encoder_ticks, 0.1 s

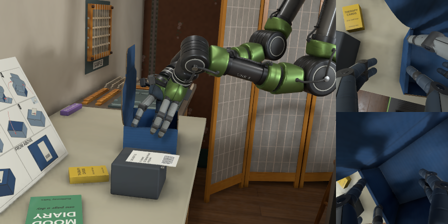R joints -38 26 61 33 -33 127, 593 220 872, 31 22 -93, -33 -89 -32, 115, tips 0 -66 146, 12 66 147, -12 66 147. L joints 20 3 101 41 -92 75, 543 308 894, 36 9 -93, 14 -99 -5, 63, tips 0 40 144, 12 -40 146, -12 -40 146. Torso joints 692. Base. Camera 377 1386 1209, 13 -96 -24, -99 -14 6
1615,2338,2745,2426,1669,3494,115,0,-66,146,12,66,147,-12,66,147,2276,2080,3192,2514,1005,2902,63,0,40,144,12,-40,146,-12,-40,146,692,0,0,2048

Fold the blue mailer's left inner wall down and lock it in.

1613,2342,2760,2385,1634,3533,104,0,-55,149,12,67,147,-12,66,147,2271,2083,3181,2498,1009,2902,65,0,42,145,12,-41,146,-12,-41,146,691,0,0,2048
